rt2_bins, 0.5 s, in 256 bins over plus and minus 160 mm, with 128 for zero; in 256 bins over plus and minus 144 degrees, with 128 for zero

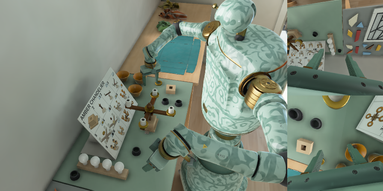R 379 -320 130, 0 0 -100, 96 28 0, 68. L 481 365 325, 35 -33 -88, 68 73 -1, 62. Base. Camera 556 850 1047, -8 -75 -66, -99 13 -3

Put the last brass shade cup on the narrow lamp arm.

0 81 46 76 128 128 118 96 128 128 128 128 128 128 110 128 128 128
